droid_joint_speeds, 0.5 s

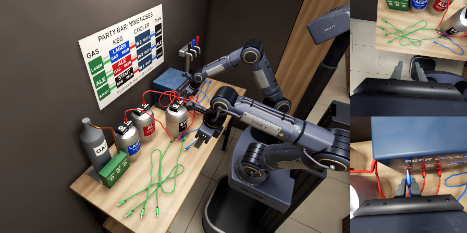R joints -37 44 -39 95 7 25 3, 587 -151 926, 43 -1 -90, -2 -100 0, 14. L joints -3 -27 -2 107 -21 84 0, 276 330 1163, 26 1 -97, 4 -100 0, 31. Torso joints 499. Base. Camera 106 814 1759, 36 -64 -68, -86 -50 1

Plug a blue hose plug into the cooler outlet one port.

[0.05, 0.04, 0.03, -0.10, 0.01, 0.05, -0.01, 1.00, 0.00, 0.00, 0.00, 0.00, 0.00, 0.00, 0.00, 0.72, 0.000, 0.000, 0.000, 0.000]
